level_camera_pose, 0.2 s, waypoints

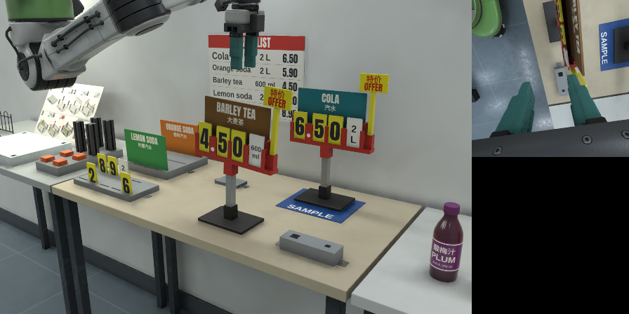R 16 110 1114, -5 100 3, 61 0 79, 44. Base. Camera 1389, -1 30 96, 100 2 0
R504527529495600503561500579044 B500500500

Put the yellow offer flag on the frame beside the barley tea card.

done
